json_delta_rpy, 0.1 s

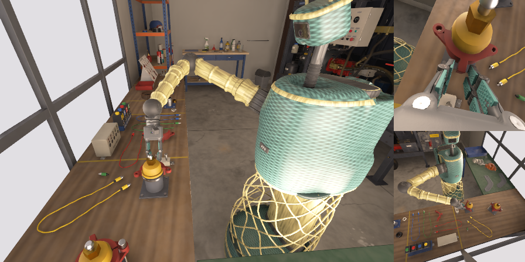R 673 -154 104, 11 49 -87, 97 -23 0, 32. Base. Camera 700 552 651, -27 -82 -51, -95 31 1

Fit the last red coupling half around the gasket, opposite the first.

{"arm": {"position": {"x": -0.3, "y": -1.9, "z": -0.4}}}
